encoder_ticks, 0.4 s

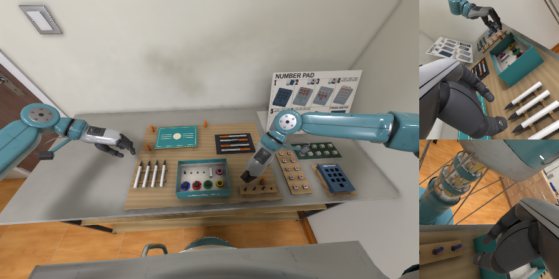R joints 84 52 -102 110 115 -60 -90, 342 -157 910, 7 9 -99, -68 73 2, 8, tips 15 30 125, 15 63 126, 6 43 74. L joints 38 58 -32 94 108 -77 -69, 436 275 953, 2 -20 -98, -7 98 -20, 17, tips 15 -25 125, 15 -70 125, 6 -43 74. Torso joints 342. Base. Camera 132 -5 1392, 62 -4 -78, -6 -100 0
3001,2634,890,3298,3360,1363,1019,8,15,30,125,15,63,126,6,43,74,2484,2703,1682,3112,3277,1176,1258,17,15,-25,125,15,-70,125,6,-43,74,342,0,0,2048

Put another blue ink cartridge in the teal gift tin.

3012,2729,866,3308,3363,1301,1011,8,15,30,125,15,63,126,6,43,73,2484,2702,1681,3111,3277,1176,1257,17,15,-25,124,15,-69,125,6,-43,74,342,0,0,2048
